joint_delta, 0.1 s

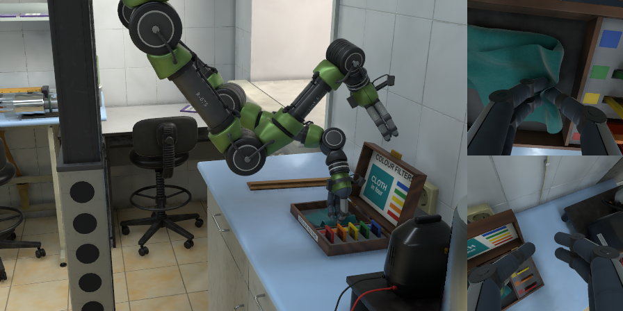R joints 4 28 112 20 -104 101, 669 -278 351, 46 -39 -80, -34 -91 24, 25, tips 0 -22 145, 12 20 147, -12 20 147. L joints -27 40 39 39 -63 105, 621 -118 30, 0 0 -100, 4 -100 0, 0, tips 0 8 145, 12 -5 147, -12 -4 147. Torso joints 781. Base. Camera -21 -1499 759, 21 92 -33, 98 -22 1

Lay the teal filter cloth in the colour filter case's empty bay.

R500500500500500500499t500500500i500500500m500501500 L501497504500498501500t500480490i500515492m500516492 B500500500
